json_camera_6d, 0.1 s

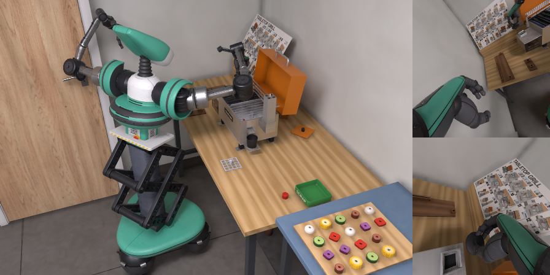R 189 -380 2283, 3 80 59, 32 -57 75, 19, tips 15 30 124, 24 63 126, 6 64 125, -10 43 56, -22 42 51. L -459 -527 2252, 4 82 58, -81 36 -46, 35, tips 15 -22 124, 24 -72 126, 6 -72 125, -10 -41 66, -22 -39 60. Base. Camera 1265, -4 -81 -58
{"right": {"position": [0.189, -0.380, 2.283], "rotation": [-0.946, -0.167, 0.279, 0.323, -0.571, 0.755], "gripper": 0.019, "thumb": [0.015, 0.030, 0.124], "index": [0.024, 0.063, 0.126], "middle": [0.006, 0.064, 0.125], "ring": [-0.010, 0.043, 0.056], "little": [-0.022, 0.042, 0.051]}, "left": {"position": [-0.459, -0.527, 2.252], "rotation": [0.582, 0.451, -0.677, -0.813, 0.362, -0.457], "gripper": 0.035, "thumb": [0.015, -0.022, 0.124], "index": [0.024, -0.072, 0.126], "middle": [0.006, -0.072, 0.125], "ring": [-0.010, -0.041, 0.066], "little": [-0.022, -0.039, 0.060]}, "base": [0.000, 0.000, 0.000]}

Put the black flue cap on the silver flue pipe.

{"right": {"position": [0.186, -0.390, 2.228], "rotation": [-0.956, -0.156, 0.246, 0.291, -0.576, 0.764], "gripper": 0.004, "thumb": [0.017, 0.050, 0.118], "index": [0.022, 0.053, 0.122], "middle": [0.006, 0.054, 0.121], "ring": [-0.010, 0.043, 0.056], "little": [-0.021, 0.041, 0.051]}, "left": {"position": [-0.459, -0.527, 2.252], "rotation": [0.582, 0.452, -0.677, -0.812, 0.362, -0.457], "gripper": 0.035, "thumb": [0.015, -0.021, 0.124], "index": [0.024, -0.072, 0.126], "middle": [0.006, -0.072, 0.125], "ring": [-0.010, -0.041, 0.066], "little": [-0.021, -0.039, 0.060]}, "base": [0.000, 0.000, 0.000]}
